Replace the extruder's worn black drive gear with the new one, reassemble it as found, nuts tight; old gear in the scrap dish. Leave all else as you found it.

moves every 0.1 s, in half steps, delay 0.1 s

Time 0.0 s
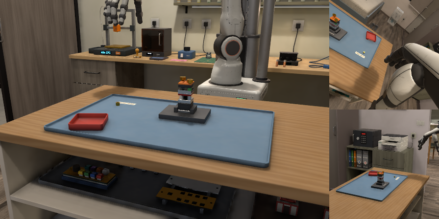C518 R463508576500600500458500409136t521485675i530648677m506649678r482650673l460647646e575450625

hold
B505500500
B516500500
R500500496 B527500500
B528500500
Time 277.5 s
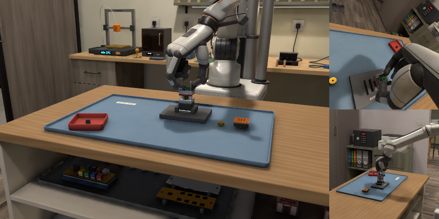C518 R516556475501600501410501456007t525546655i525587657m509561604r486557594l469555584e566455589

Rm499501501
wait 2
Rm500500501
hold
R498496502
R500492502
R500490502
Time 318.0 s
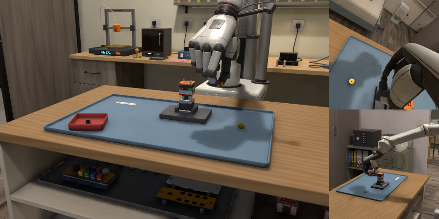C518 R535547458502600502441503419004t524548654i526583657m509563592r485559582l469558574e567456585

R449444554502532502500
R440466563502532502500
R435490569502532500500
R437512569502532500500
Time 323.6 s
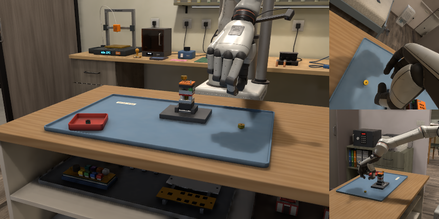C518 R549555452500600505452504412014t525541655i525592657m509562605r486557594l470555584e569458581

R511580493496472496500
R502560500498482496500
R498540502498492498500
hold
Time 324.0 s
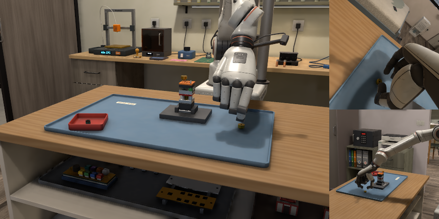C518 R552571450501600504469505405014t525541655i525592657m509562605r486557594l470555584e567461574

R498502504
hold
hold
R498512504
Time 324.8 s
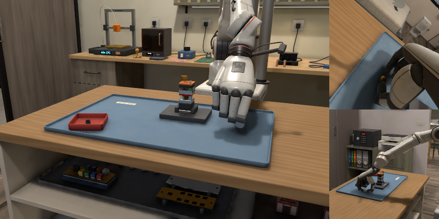C518 R552577450501600504469504405014t525541655i525592657m509562605r486557594l470555584e567462572

R498508502
hold
hold
Rt500503500i500498500
Rt500505500i500495500
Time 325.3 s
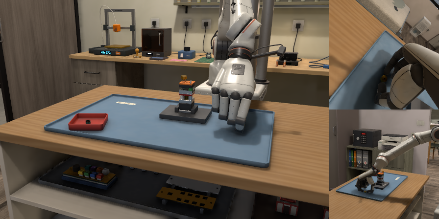C518 R552578450501600503469503405014t525541655i525591656m509562605r486557594l470555584e567463572

hold
Rt499503500i500496501
Rt500502500i501496501
Rt500502500i501495501
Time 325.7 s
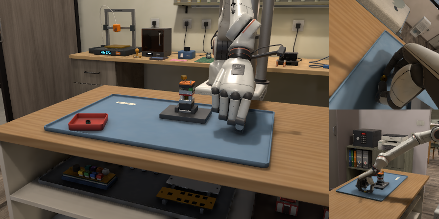C518 R552578450501600503469503405007t525546655i525587656m509562605r486557594l470555584e567463572

R500500504t500503500i500495500
Rt500504500i500495500
R500498504t500501499i500498499m499500499r500500499
Rt501502498i501497498m500500496r500500496l501501497
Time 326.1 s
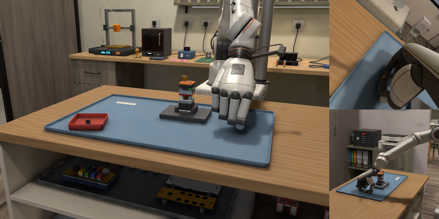C518 R552578450501600503469503405004t524548655i525584657m509562605r486557594l470555584e567463572

Rm500499495l501501496
Rt501505498i501496498m500500495r500500496
Rt500504499i500496499m500500495r500500496l501501496
Rm500500496r500500496
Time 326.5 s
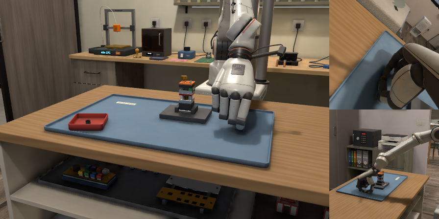C518 R552578450501600504469504405003t525548654i526583656m509561601r486557590l470556581e567463572

Rm500500496r500501496l500501497
Rm500500496r500501496l500501497
hold
Rm500501497r499501497l500501498
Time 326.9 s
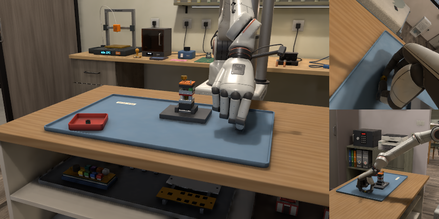C518 R552578450501600504469504405003t524548655i525583657m509562595r486557585l470557577e567462572

R498490502
R498478502
R498454502498506500500r500502499
R498434504500514500500
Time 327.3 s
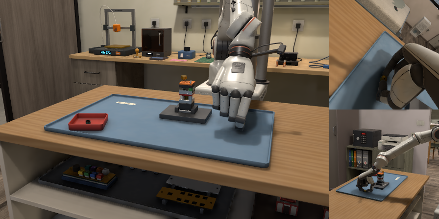C518 R552576450501600503469504405003t524548655i525583657m509563592r486558582l469559575e567462573

R495416507500524500500
R487404509500534500500
R474402517500538500500
R462410524502536500500
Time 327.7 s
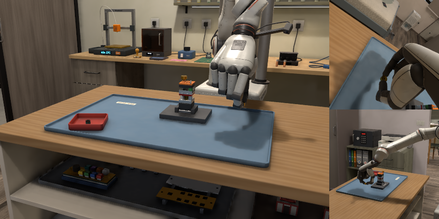C518 R550559451502600502453503412003t524548655i525583657m509563592r486560582l469559574e569459579

R445428534502536500500
R430448544502538500500
R419472551502538502500
R415492555502536502500
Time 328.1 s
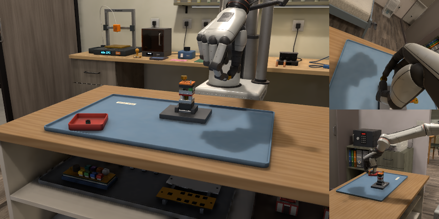C518 R539543458503600501430503429003t524548655i525583657m509563592r486560582l469559574e568456586

R417506553502534500500
R423510549502532502500
R444518538504526502500
R468524524502518502500
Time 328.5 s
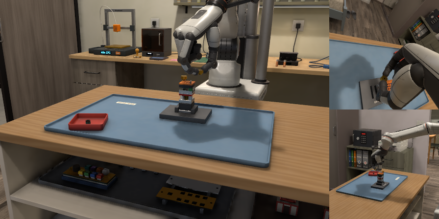C518 R522543469504600500414504449003t524548655i525583657m509563592r486560582l469559574e566455589

R487518509
hold
hold
hold
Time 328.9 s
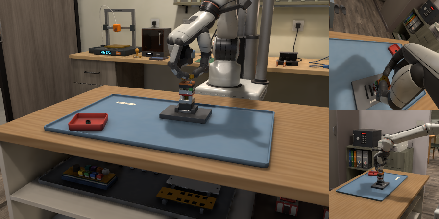C518 R518547471504600501410504456003t524548655i525583657m509563592r486560582l469559574e566455588

R498500504
R498502504
R498504502
R500504502
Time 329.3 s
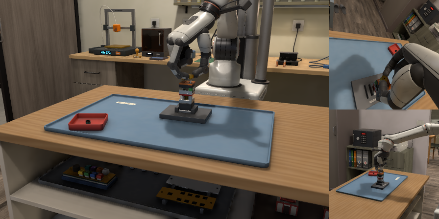C518 R517547472503600501410503456003t524548655i525583657m509563592r486560582l469559574e566455588

R500504502
R500502502
R500504502
R500508504
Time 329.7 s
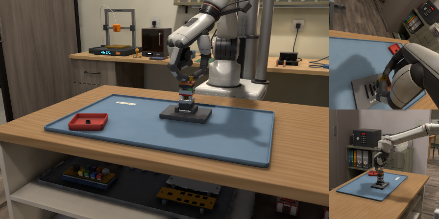C518 R517548472503600501410503456003t524548655i525583657m509563592r486560582l469559574e565455588

R500508502
R498502502
hold
hold
Rt500503499i500497499
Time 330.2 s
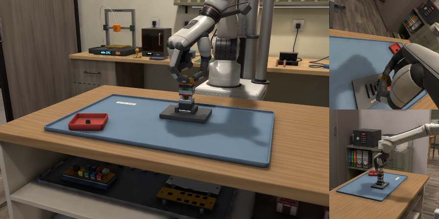C518 R518550472503600501410503456005t524547655i525583657m509563592r486560582l469559574e565455587

Rt500501500i500499500
Rt500499500i500501500
Rt500499500
Rt500498500i500502500
R500498502t500498500i500503500
Rt500494500i499507500m500500502r500499502l500499502
Rt500494500i499507500m500499507r500500504
Rt500497500m500500509r500499505l501497505
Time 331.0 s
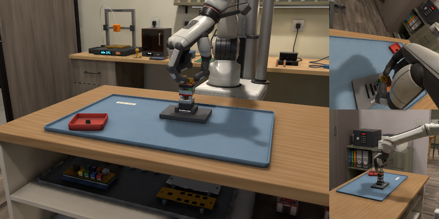C518 R517550472503600501410503456012t524542655i525589657m509563593r486559583l469558576e565456587

Rm500500508r500500505l501498505
Rm500500506r500500505l500500502
Rr500500503l500500502
Rm500500503r500500503l501499503
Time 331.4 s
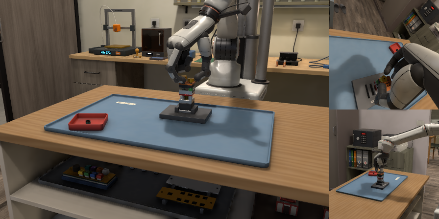C518 R517550472503600501410503456015t524541655i524592657m509562603r486559589l469556580e565456587

Rl501499504
Rr500499502
hold
Rr500499501
Rr500499501
hold
R500496502
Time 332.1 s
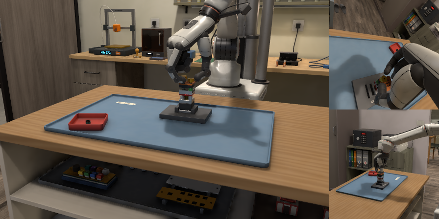C518 R518550472503600501410503456015t524541655i524592657m509562605r486557593l470555584e565455587

R500488502
R500476502
R498462502
R498456502
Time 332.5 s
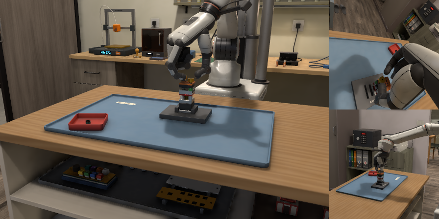C518 R518547472503600501410503456015t524541655i524592657m509562605r486557594l470555584e566455588

R500458504
R500468502
R500484502
hold
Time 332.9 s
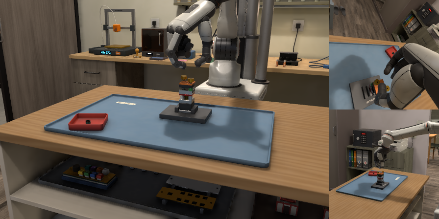C518 R518539472503600501410503456015t524541655i524592657m509562605r486557594l470555584e566455590

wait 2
Rt500496505i498506507
Rt500482517i497523519
Rt500464521i496543519
Rt499457514i500542510
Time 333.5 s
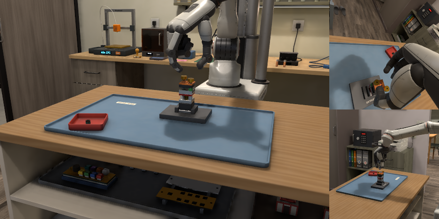C518 R517539472503600501410503456027t524534663i522602668m509562605r486557594l470555584e566455590

Rt498464503i501524501
Rt497480498i501512498
hold
Ri500504499
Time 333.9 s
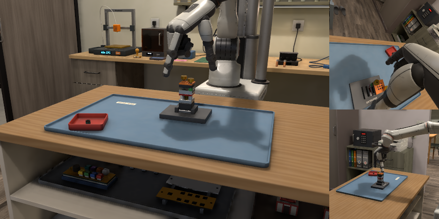C518 R517539472503600501410503456097t522486676i521647677m509562605r486557594l470555584e566455590

hold
R502498504t500507501i500498501
R511504505498498504500t500512501i500492502
R519510504499494506500t500515501i500489502
R516520502498496504500t500512500i500489501
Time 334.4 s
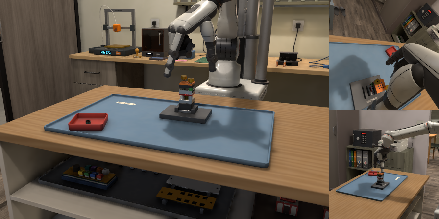C518 R518539472502600501410502456090t521492677i521645677m509562605r486557594l470555584e566454590

R506526503t500512500i500489500
R500518504t500512500i500490500
Rt500513500i500490500
Rt500511500i500490500
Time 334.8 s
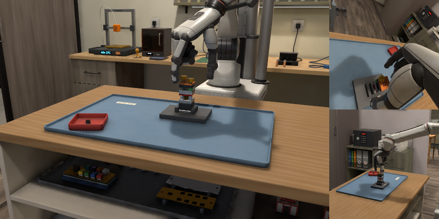C518 R520544472500600500411500454063t521511677i522627678m509562605r486557594l470555584e567454591

Rt500510500i500490500
Rt500509500i500490500
Rt500509500i500489500
Rt500509500i500489500
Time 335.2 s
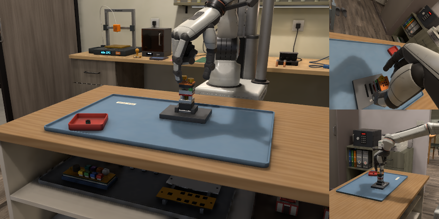C518 R520544472500600500411500454043t521524677i522614679m509562605r486557594l470555584e567454591

Rt500508500i500488500
Rt500502499i500495499m500500499r500500499
Rt500500499i500496500m499500500r500500501
Rt500499500i500497500r499500500
Rt500504500i500493499m500500498r500500498l500500498
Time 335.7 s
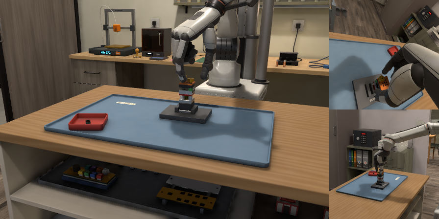C518 R520544472500600500411500454030t521531676i522602678m509562605r486557593l470555584e567454591

Rt500502501i499499500m500500501r500500501l500500501
Rt500502500i500497499m501500500r501500500l501500500
Ri500502500m500500501r500500501l501500501
R500500504i500501500m500500501
R508500515
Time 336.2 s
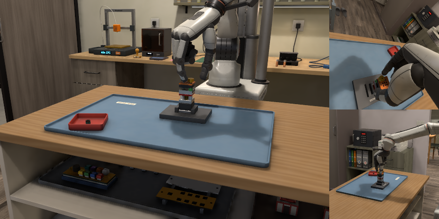C518 R520544472500600500411500454025t521533676i522598678m509562605r486557593l470555584e567454591

R513500527t500499500
R513498529
R513500525
R518500518i500496499
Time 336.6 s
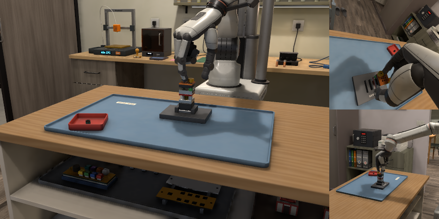C518 R522544475500600500411500454028t521533676i521603678m509562606r486557594l470555584e568453595

R524498514
R525498503i500495499
R525498493i500496500
R520500484500498500500
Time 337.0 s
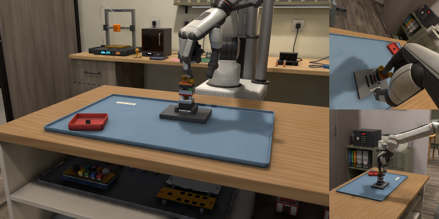C518 R527544479500600500411500454027t521533676i521600677m509562606r486557594l470555584e569452598

R514500476
R503500475
R497498476i500502501
R488498481500500500500i500503501
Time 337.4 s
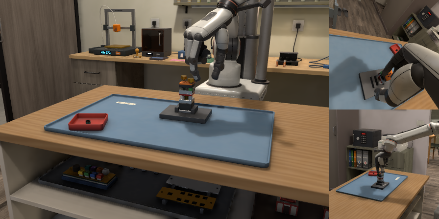C518 R530544474500600500411500454025t521533676i521596677m509561605r486557594l470555584e569453594

R478498486i500505501
R474498497i500506500
R474498505i499505500
R475498513i498506501
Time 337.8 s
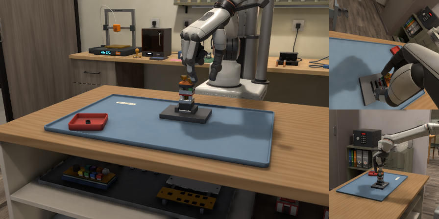C518 R527544471500600500411500453025t521533676i523596678m509562606r486557594l470555584e568454590

R480498520i498504501
R489498525
R495500525
R503500524i499497499
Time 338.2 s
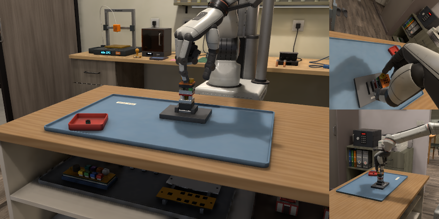C518 R523544473500600500411500453029t521533676i521604679m509562606r486557594l470555584e568454593

R509498523i500496499
R516498518i500495499
R522498514i500495499
R525498503
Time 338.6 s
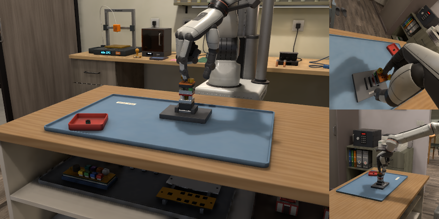C518 R524544478500600500411499454029t521532676i521603678m509562606r486557594l470555584e569453597

R523498493i501496499
R520498484i501497500
R516498476
R503498474
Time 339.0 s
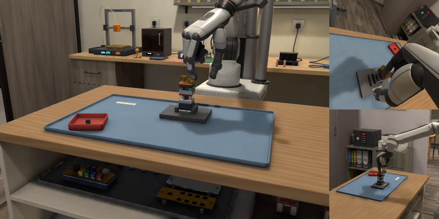C518 R529544477500600500411500454026t521532676i521597677m509561605r486557594l470555584e569453596

R495498476i500501500
R486500481i500503500
R479498488i500505501
R475498497i499506501
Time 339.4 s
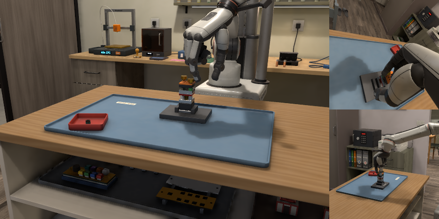C518 R529544472500600500411500454025t521532676i522595677m509561606r486557594l470555584e569454591

R474498505i499506501
R469498509i498506501
R465500512i498505501
R477500509
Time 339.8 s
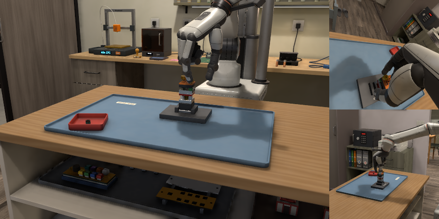C518 R524544471500600500412500453028t521533676i522601678m509562606r486557594l470555584e568454590

Ri500499500
Ri500498499
Ri500497499
R500498504
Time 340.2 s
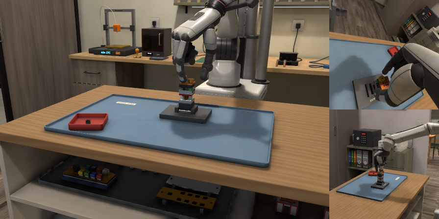C518 R521544472500600500411500454028t521533676i521602678m509562606r486557594l470555584e567454591

R506498515
R511498529
R511498529
R513498525i500498500
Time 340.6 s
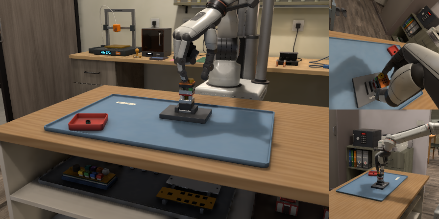C518 R522544475499600500411499454028t521532676i521602678m509562606r486557594l470555584e568453594

R518500518
R524498514i500497500
R526498503i501496500
R523498493i501496500
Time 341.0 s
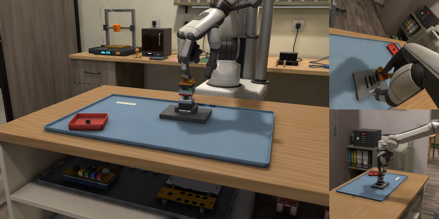C518 R525544479499600500411499454028t521532676i521602678m509562606r486557594l470555584e569452598

R520500484
R516500476
R505500473
R495498476i500501500
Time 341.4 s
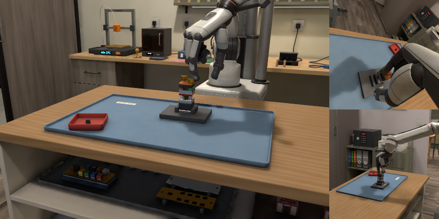C518 R530544476499600500411499454026t521532676i522598678m509561606r486557594l470555584e570453595

R486498481i499502500
R479496488i499504500
R473496495i499505500
R472498503
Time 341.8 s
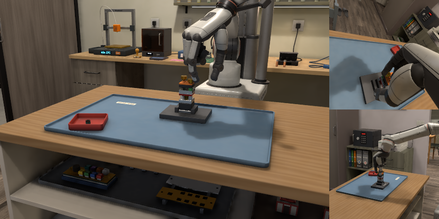C518 R528544471500600500411500454025t521532676i522596678m509562606r486557594l470555584e569454591

R469500509i498506501
R467500512i498504501
R479498508
Ri500499500
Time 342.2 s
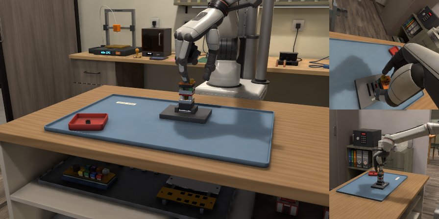C518 R522544472500600500411500454028t521533676i521602678m509562606r486557594l470555584e567454590

Ri501497499
hold
R501498506
R504498518
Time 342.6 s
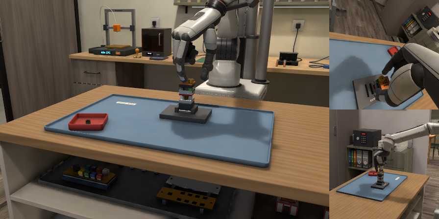C518 R521544472500600500411500454027t521532676i522600678m509562606r486557594l470555584e567454591

R509498527
R511498529
R515500525
R518500518i500497500
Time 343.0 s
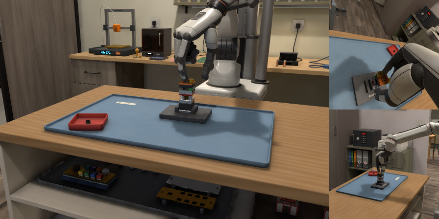C518 R522544476499600500411499454028t521532676i522602678m509562606r486557594l470555584e568453595

R524500514
R525500503i500496500
R523500493
R520498484
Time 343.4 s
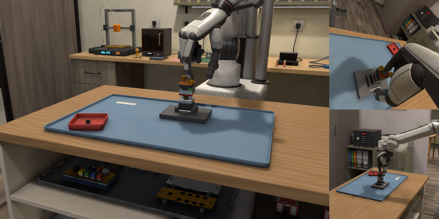C518 R527544479499600500411499454027t521532676i521600678m509562606r486557594l470555584e569452598

R516498476
R505498473
R495498474
R486500481i500502501
